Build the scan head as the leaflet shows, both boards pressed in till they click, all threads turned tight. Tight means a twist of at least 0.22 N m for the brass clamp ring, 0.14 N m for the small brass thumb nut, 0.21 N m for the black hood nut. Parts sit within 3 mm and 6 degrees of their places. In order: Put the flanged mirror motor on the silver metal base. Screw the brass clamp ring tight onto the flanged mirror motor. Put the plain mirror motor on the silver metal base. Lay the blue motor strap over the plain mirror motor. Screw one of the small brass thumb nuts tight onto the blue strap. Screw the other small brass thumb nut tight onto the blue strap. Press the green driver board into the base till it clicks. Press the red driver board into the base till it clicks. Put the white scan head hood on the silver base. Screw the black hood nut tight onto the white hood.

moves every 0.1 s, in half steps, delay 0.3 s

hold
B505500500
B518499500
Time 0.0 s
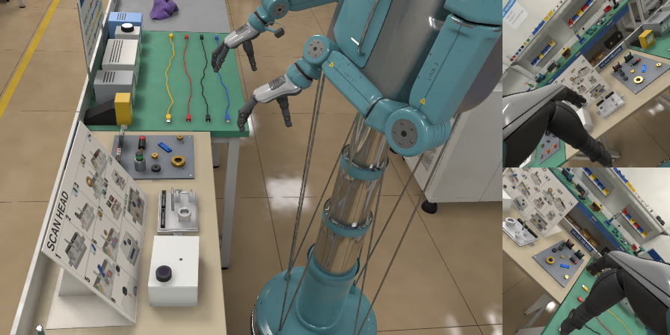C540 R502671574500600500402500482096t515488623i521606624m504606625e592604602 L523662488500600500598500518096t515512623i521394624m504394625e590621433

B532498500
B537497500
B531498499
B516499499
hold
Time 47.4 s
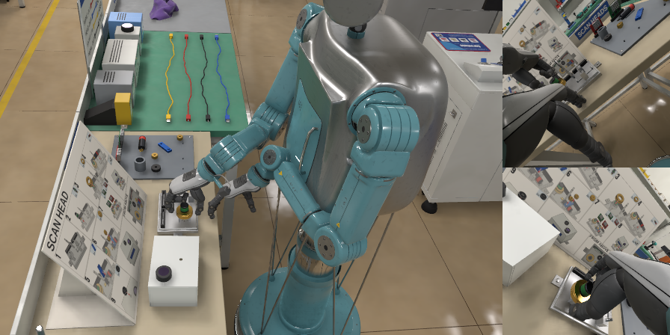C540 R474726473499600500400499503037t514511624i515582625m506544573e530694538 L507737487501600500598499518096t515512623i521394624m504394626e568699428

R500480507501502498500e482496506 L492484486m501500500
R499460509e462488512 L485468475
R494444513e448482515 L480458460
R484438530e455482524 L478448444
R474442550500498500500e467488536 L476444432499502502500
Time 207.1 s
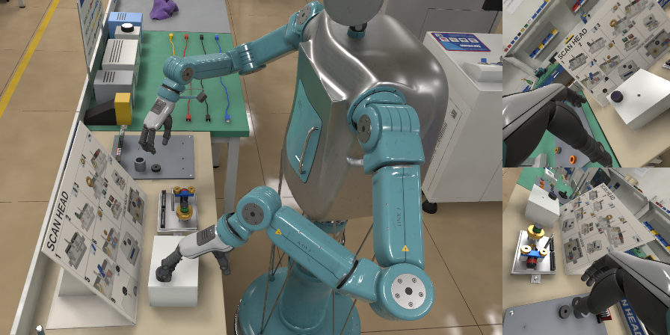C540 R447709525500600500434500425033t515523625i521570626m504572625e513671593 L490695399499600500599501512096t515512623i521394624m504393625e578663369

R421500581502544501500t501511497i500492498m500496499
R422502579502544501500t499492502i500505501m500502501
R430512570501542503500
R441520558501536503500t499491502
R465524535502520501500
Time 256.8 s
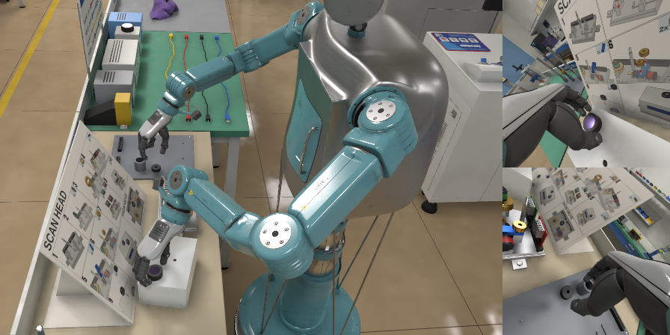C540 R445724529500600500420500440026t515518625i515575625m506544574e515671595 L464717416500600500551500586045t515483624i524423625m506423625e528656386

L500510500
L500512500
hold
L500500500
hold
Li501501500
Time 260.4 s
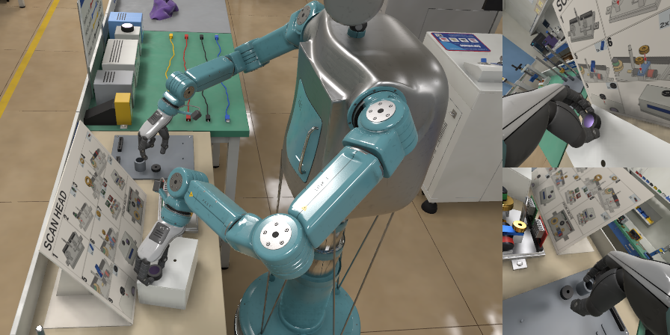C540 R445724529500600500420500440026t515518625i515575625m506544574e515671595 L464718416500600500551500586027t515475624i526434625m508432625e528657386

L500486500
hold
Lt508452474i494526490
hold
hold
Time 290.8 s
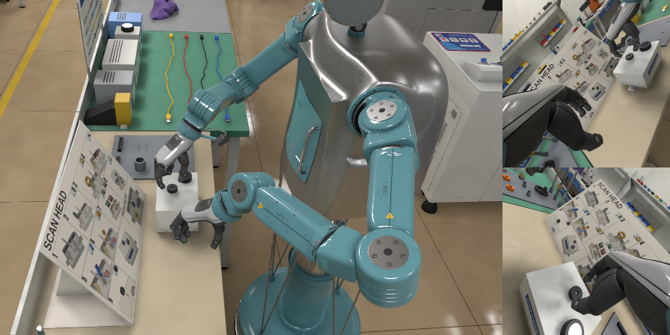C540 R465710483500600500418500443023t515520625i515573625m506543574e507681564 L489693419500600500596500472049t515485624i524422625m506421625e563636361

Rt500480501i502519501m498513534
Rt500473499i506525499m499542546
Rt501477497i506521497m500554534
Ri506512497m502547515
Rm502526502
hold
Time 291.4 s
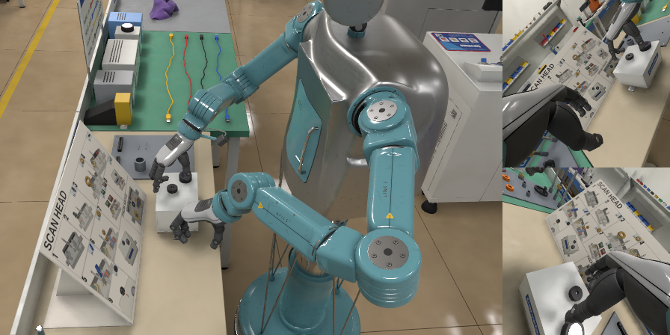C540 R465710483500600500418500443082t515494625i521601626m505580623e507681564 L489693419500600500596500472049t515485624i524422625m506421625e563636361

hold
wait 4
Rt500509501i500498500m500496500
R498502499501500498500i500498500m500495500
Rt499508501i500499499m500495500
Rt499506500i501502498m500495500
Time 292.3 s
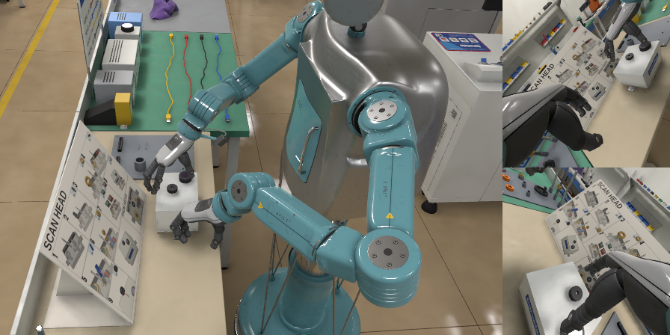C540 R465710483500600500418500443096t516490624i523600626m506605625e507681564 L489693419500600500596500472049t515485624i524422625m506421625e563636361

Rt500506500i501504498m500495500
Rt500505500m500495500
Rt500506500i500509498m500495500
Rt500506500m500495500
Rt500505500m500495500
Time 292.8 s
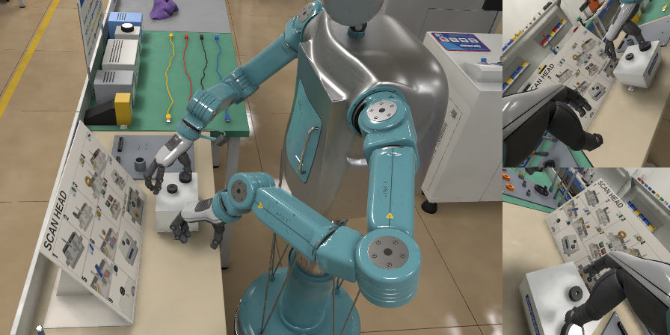C540 R465710482501600500418500443079t515502624i524595627m506596625e507680564 L489693419500600500596500472049t515485624i524422625m506421625e563636361

Rt500505500m500495500
R500502500t500504500m500495500
R500506500t500504500m500495500
R500510500t500504500m500495500
R500512500m500495500
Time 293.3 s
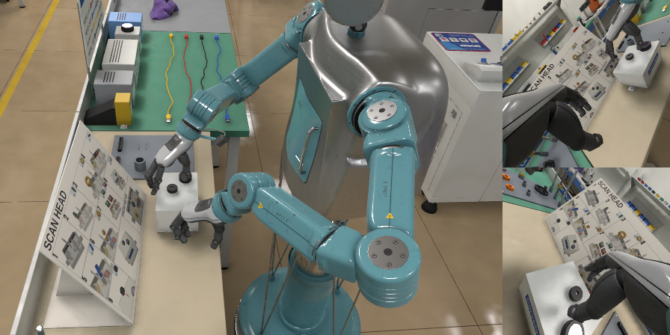C540 R465710482501600500418500443070t515510624i523602626m506589625e507680564 L489693419500600500596500472049t515485624i524422625m506421625e563636361

R500512500t500503500m500495500
R500510500t500503500m500495500
R500510500m500495500
R500510500t500502500m500495500
R500510500t500502500m500495500
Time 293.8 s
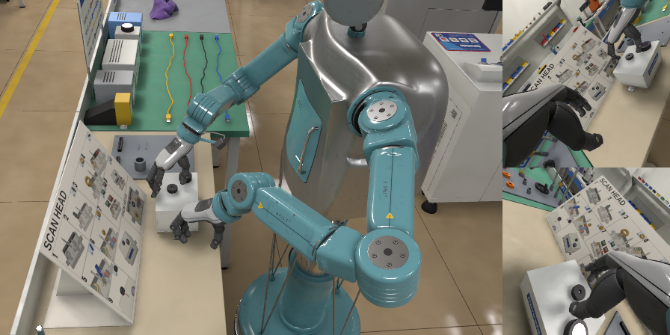C540 R465713482501600500418501443062t515514624i523602626m506581625e508681564 L489693419500600500596500472049t515485624i524422625m506421625e563636361

R500508500t500502500m500495500
Rt500502500m500495500
Rt500502500m500495500
Rt500502500m500495500
Rt500502500m500495500
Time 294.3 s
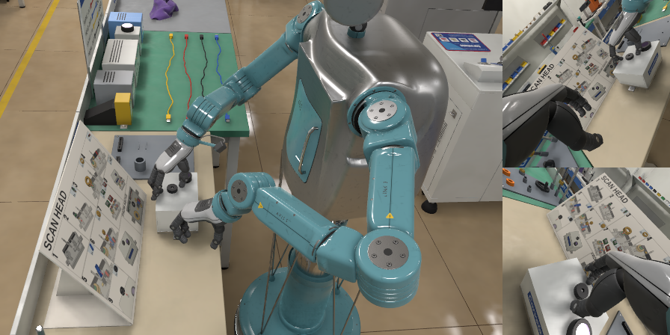C540 R465715482501600500418500443055t515517624i523602626m506573625e508682564 L489693419500600500596500472049t515485624i524422625m506421625e563636361

Rt500502500m500495500
Rt500502500m500495500
Rt500502500m500495500
Rt500503500m500495500
Rm500495500
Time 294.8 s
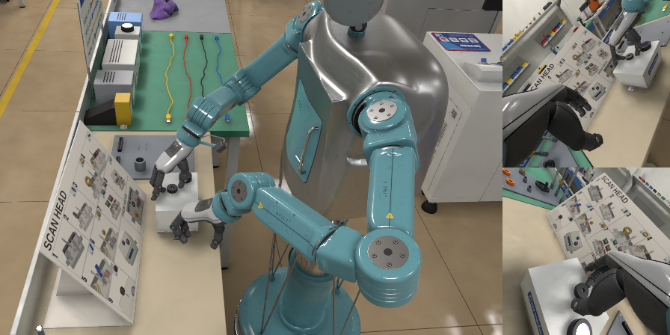C540 R465715482501600500418500443048t515520624i523602626m506565625e508682564 L489693419500600500596500472049t515485624i524422625m506421625e563636361

Rt500503500m500500499
Rt500503500m500501499
hold
Rt500504499i500499501m500496499
R500502500500502500500t502519494i500490502m500488495
R500500500500522500500t503533487i499482503m499482491
R500500500500544500500t504536485i499482503m499481490
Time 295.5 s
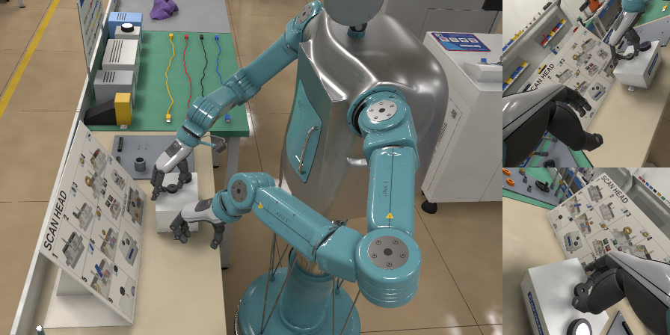C540 R465715482501600500418501443044t515524624i523602626m506563625e508682564 L489693419500600500596500472049t515485624i524422625m506421625e563636361

R499500497500556500500t504535485m498478490
R499500497502558501500t505535485i499492501m497477489
R499500497502558501500t507536484i499496500m495476488
R499500497500558500500i498498500
R498500499501560498500e509502442
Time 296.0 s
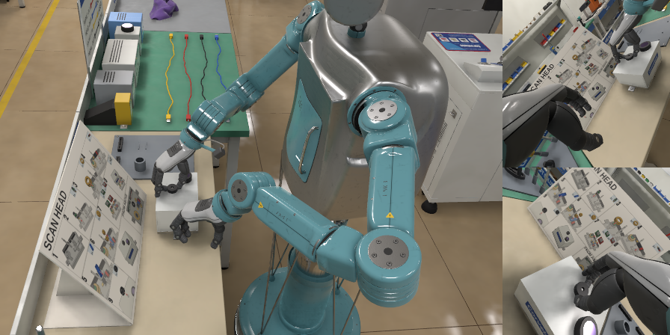C540 R465715483500600500404500471032t513528623i525586629m511563626e512686556 L489693420500600500596500472049t515485624i524422625m506421625e563636361

R496500495500556500500t511534485
R495500490500536500500t511534485i498493499m500481491
R493498489t508533484i498489498m500485492
hold
hold
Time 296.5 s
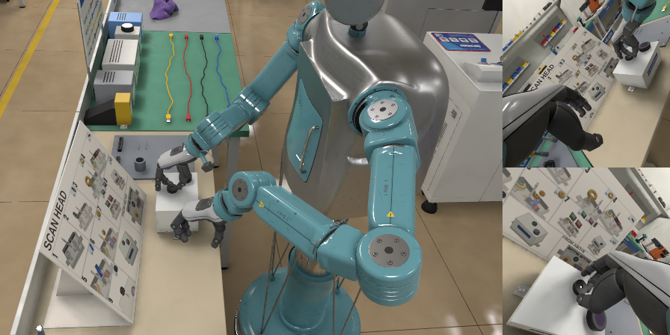C540 R466715484500600501402500520023t511532622i525587629m504554623e516687544 L489693420500600500596500472049t515485624i524422625m506421625e563635361

R502500497500500500500t512521490i497489499m496486493
R507502497t511518492i498489498m496482492
hold
Rt511518491m496480489
Rt511524489i499491498m498477487
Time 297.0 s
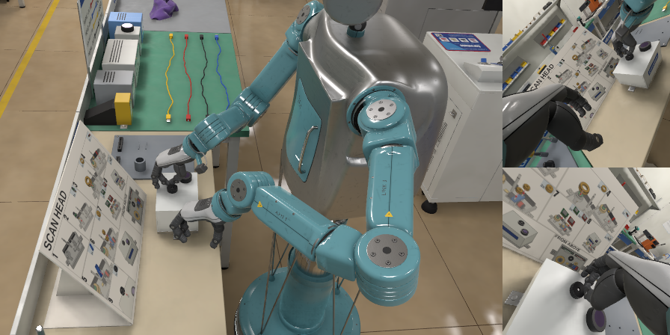C540 R464715485499600501403499523004t508549617i525583627m509554624e515687545 L489693419500600500596500472049t515485624i524422625m506421625e563635361

hold
R500500500500500500500t512524488
Rt512524486i500497499
Rt512524485i500497499m498476486
R499502497t512523484
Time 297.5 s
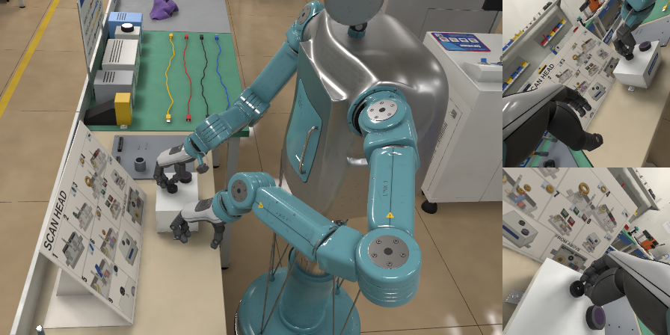C540 R465715485499600501403499523000t507553618i522566624m506556627e515687545 L489693419500600500596500472049t515485624i524422625m506421625e563635361

R500500500m497477487
hold
Rt511522484
Rm495478488
Rt510521484m494478488
Rt509515487i500501500m496482490
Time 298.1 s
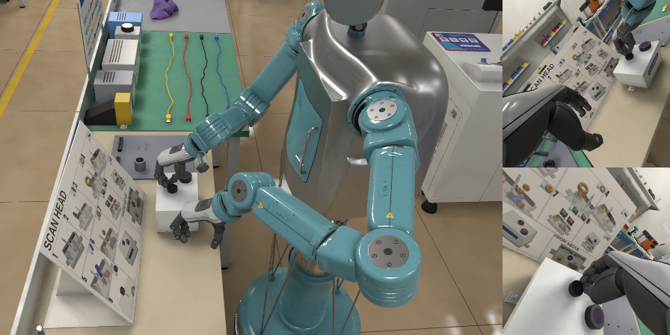C540 R465714486499600501403499523000t510553618i522563623m509557628e515687545 L489693419500600500596500472049t515485624i524422625m506421625e563635361

Rt507494498i500505501m496496497
Rt505471504i501508502m499514501
Rt504463506i501508502m502520501
Rt505462508m501517501
Rt507466507
Rt506480504m500501499
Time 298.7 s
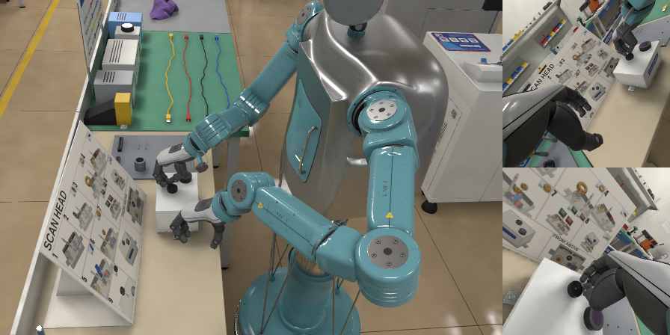C540 R464714486499600501403499524013t511541616i523570625m506568628e515687545 L489693420500600500596500472049t515485624i524422625m506421625e563635361

Rt500500501m500499498
Rt498509500m500498498
Rt497511500m500499499
hold
hold
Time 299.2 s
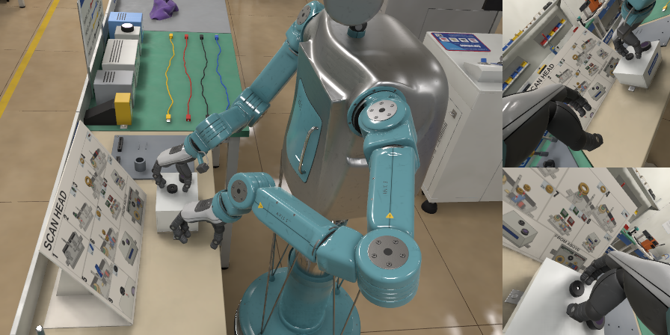C540 R465715486499600501403499523044t517514623i523572625m506574626e515687545 L489693419500600500596500472049t515485624i524422625m506421625e563635361

hold
Rt500501501m500499499
hold
Rt500501501
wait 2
R500500493498480499500
R500502481498450496500
R500502481498430499500
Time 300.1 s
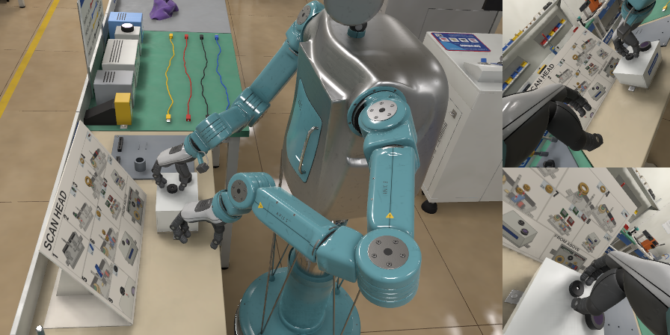C540 R465715486499600501403499523036t515521625i523572625m506572625e515687545 L489693419500600500596500472049t515485624i524422625m506421625e563635361

R501502491498424499500
R501500498498424499500e475480569
R501500498500424500500
R500500500500444500500
R500500500498474499500
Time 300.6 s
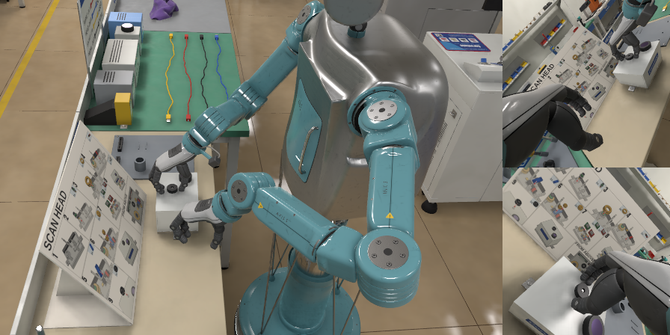C540 R465715482501600501404501472036t515521625i523572625m506572625e511685558 L489693419500600500596500472049t515485624i524422625m506421625e563635361

hold
hold
R502500501t500504499i500498500m500497500
R503500499499500502500t500506499i500496500m500496500
Rt500505500i500496500m500496500
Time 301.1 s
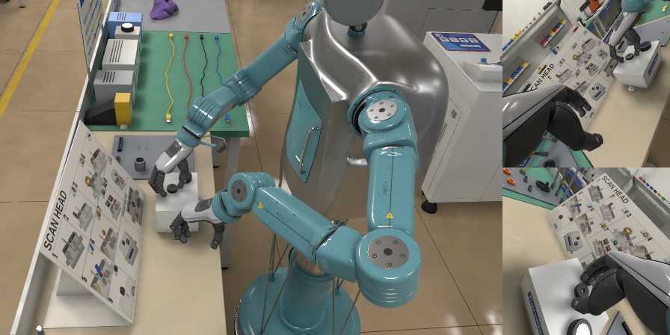C540 R465715482500600500418500443036t515521625i523572625m506572625e509682564 L489693419500600500596500472049t515485624i524422625m506421625e563635361

R500500500i500496500m500496500
Rt500498500i500496500m500496500
Ri500496500m500496500
Rt500498500i500496500m500496500
Ri500496500m500496500
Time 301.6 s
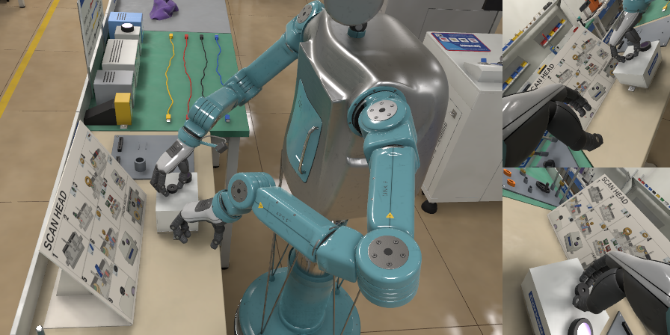C540 R465715482500600500418500443027t515525624i523567625m506566625e509682564 L489693419500600500596500472049t515485624i524422625m506421625e563635361

Ri500496500m500501500
Ri500496500m500501500
Rt501508499i500497499m500497499
R500500500500504500500t502523494i498490497m500489496
R500500500500522500500t504535486i497484493m499483492
R500500500500544500500t503528490i498487495m499487494
R499500502500556500500i498486495m499486494
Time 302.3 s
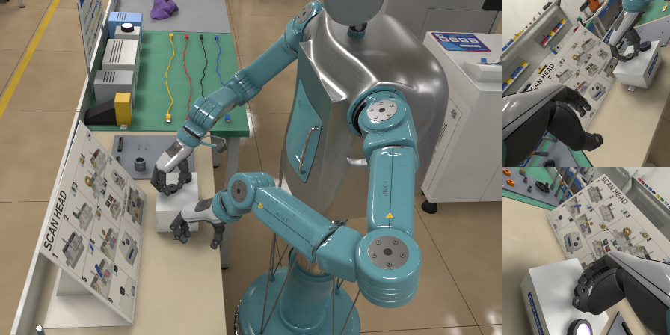C540 R465715482500600500417500444021t515526624i524561625m506562625e509682564 L489693419500600500596500472049t515485624i524422625m506421625e563635361

R497500501500558500500t505531488i497485494m499483493
R497500501500558500500t507535486i497483493m499481492
R499500502500558500500t508538483i497482492m499480490e511506448
R498500503500556500500t509538483
R498500503500552500500t510538483m501480490
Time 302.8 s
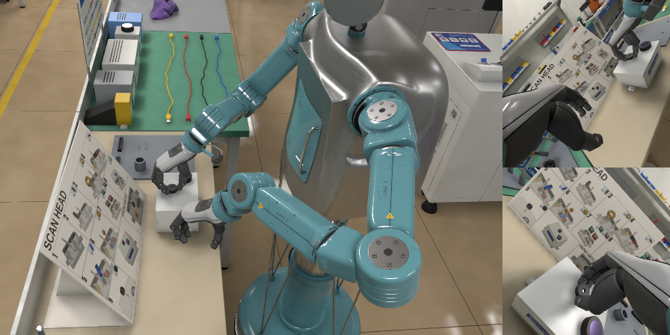C540 R465715482500600499401500487019t511527624i524559625m505562625e514687552 L489693419500600500596500472049t515485624i524422625m506421625e563635361

R499498502502534501500t511537483
hold
R499498502500502500500
Rt512537483i494482492
R497498501500504500500
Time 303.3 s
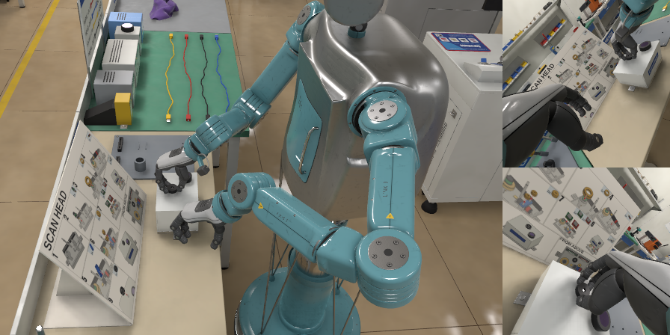C540 R465715482499600500403500522016t510529623i526559624m502561625e516687543 L489693419500600500596500472049t515485624i524422625m506421625e563635361

R499500502500524500500
R499500502500542500500t513537483i496480491e497490463
R499500502501532498500
hold
hold
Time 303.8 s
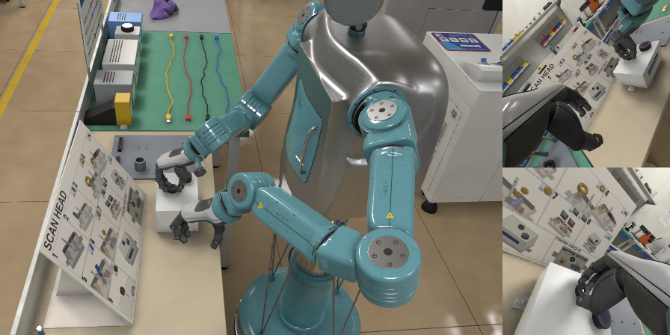C540 R465715482499600500407500537017t510528623i523560625m502561625e516686539 L489693419500600500596500472049t515485624i524422625m506421625e563635361

R499500502500524500500e489490484
R499498502500544500500t514538483i496479491e502490459
R499500502500536500500
hold
Rt516538483i494480491m502481490
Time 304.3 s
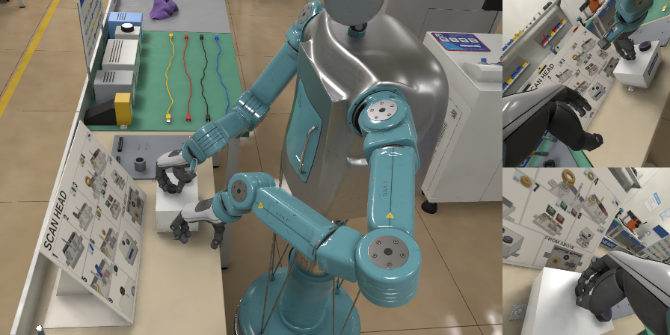C540 R465715483500600500417500555017t509528623i525560625m503561625e515685534 L489693419500600500596500472049t515485624i524422625m506421625e563636361

hold
Rt513530489i496483493m504484492
Rt504511497i502492497m504494497
Rt498501499i504499499m501501500
Rt497500499i502500499m499502500
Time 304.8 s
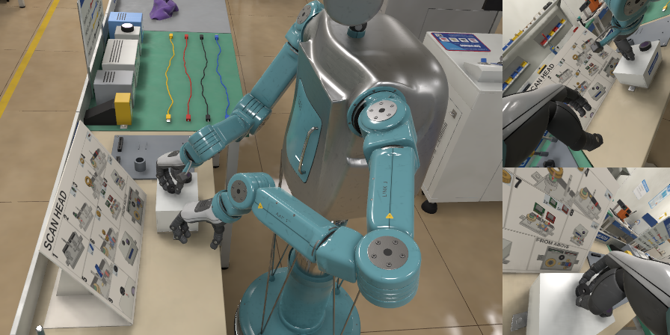C540 R465715482499600500420500560018t511527624i521561625m501560624e516684532 L489693419500600500596500472049t515485624i524422625m506421625e563635361

Rt498500499i501501500m499503500
Rt499499500i501502500m500503500
Rt501497500i501507500m500506500
Rt504491500i499512500m502511500
Rt505488501i499516501m503516501
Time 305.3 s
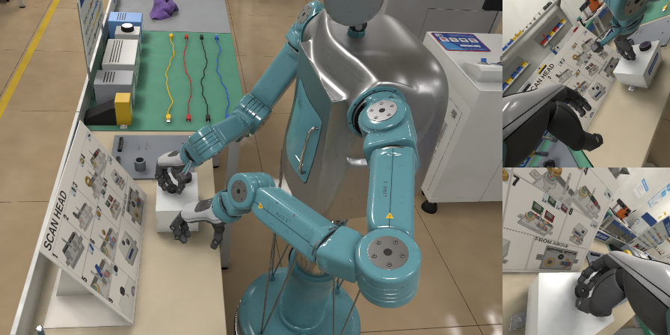C540 R465715483500600500420500561023t509525623i526562625m502563625e516685532 L489693419500600500596500472049t515485624i524422625m506421625e563635361

Rt504486501i498517501m503518501
Rt502486501i499516500m502516500
Rt501491500
Rm501505500
hold
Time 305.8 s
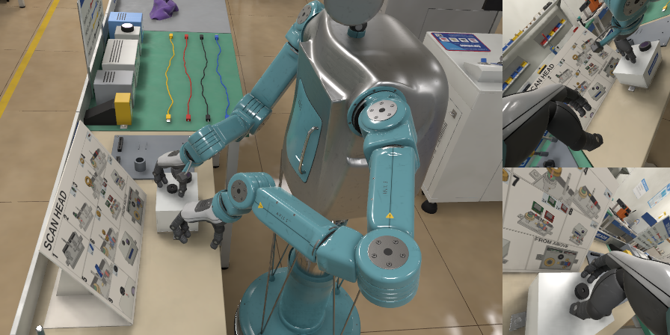C540 R465715483500600500420500561062t514508624i524585626m505585626e516684532 L489693419500600500596500472049t515485624i524422625m506421625e563635361

hold
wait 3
R500498500e508502495
R501488498e518506485
R501476498e530508474
R501470503e532508470
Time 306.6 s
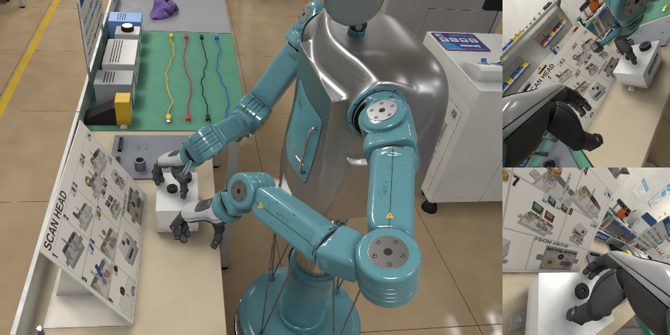C540 R465715483500600500420500561071t515504624i524590625m506590626e516685531 L489693419500600500596500472049t515485624i524422625m506421625e563635361

Re520504482
R499494502
hold
R500500500
hold
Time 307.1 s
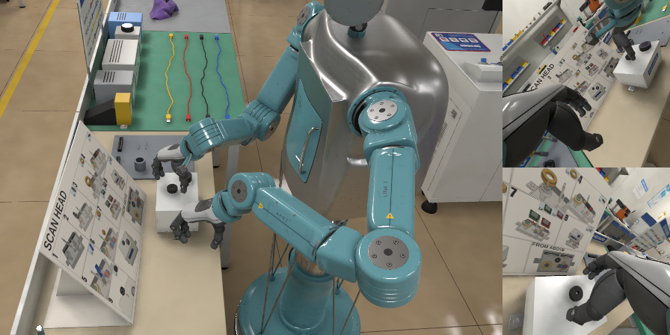C540 R465710483500600500420500560071t515504624i524590625m506590626e522686526 L489693419500600500596500472049t515485624i524422625m506421625e563635361

hold
R499494502500492500500
R499488502500482500500e488502521
R499478506500470500500e472500542
R499468518501458498500e462498563
R498468546501454498500e469502586
R499470574500454500500e484508603
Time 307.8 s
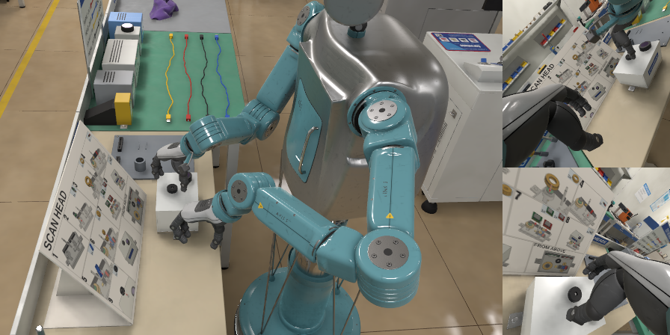C540 R465708483500600500415500553071t515504624i524590625m506590626e519686531 L489693419500600500596500472049t515485624i524422625m506421625e563635361

R500474589500456500500e495508612
R498474592500456500500
R496476591501456498500
R496476591501458498500
R498478588498460499500
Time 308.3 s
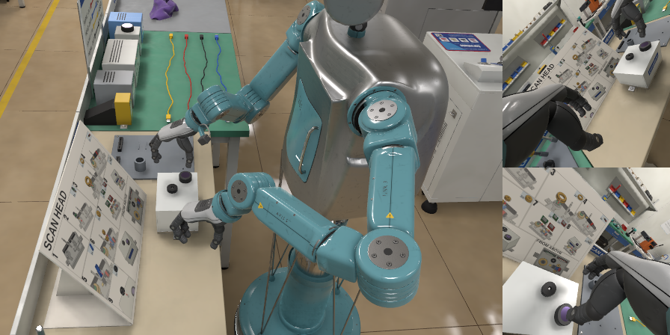C540 R465700500499600500401499514071t515504624i524590625m506590626e515687558 L489693419500600500596500472049t515485624i524422625m506421625e563635361

R500478582498462499500
R498482562500470500500
R498490538500482500500
R499496518501492498500
hold
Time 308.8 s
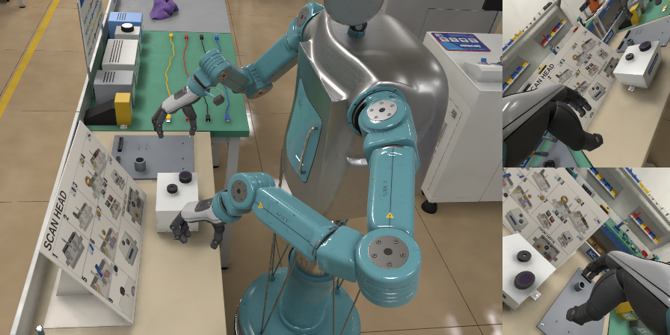C540 R464694523500600500403500477071t515504624i524590625m506590626e520682584 L489693419500600500596500472049t515485624i524422625m506421625e563635361

R500500500
R501500498500500500500
hold
R500500500
hold
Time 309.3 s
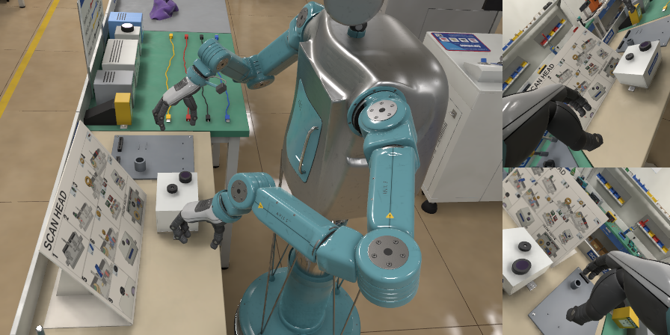C540 R464693526500600500404500471071t515504624i524590625m506590626e520681587 L489693419500600500596500472049t515485624i524422625m506421625e563635361

hold
hold
hold
hold
hold
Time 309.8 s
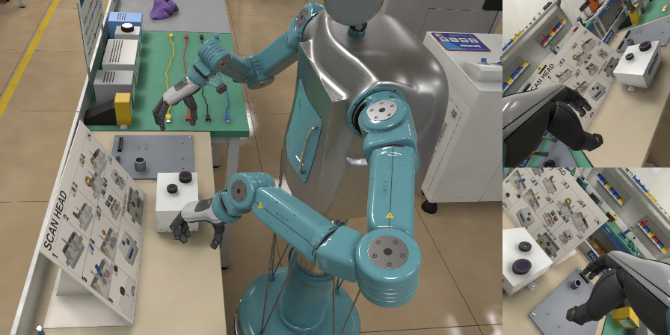C540 R464693526500600500404500471071t515504624i524590625m506590626e520681587 L489693419500600500596500472049t515485624i524422625m506421625e563635361

hold
hold
hold
hold
hold
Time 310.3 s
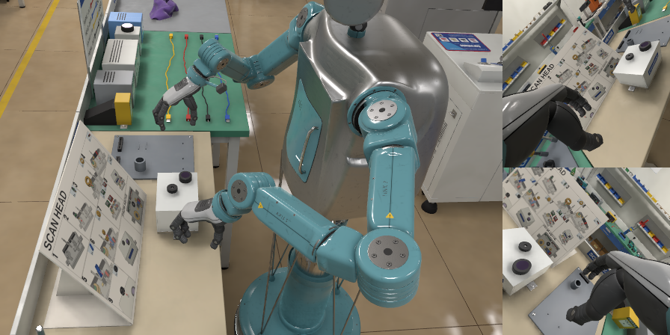C540 R464693526500600500404500471071t515504624i524590625m506590626e520681587 L489693419500600500596500472049t515485624i524422625m506421625e563635361

done
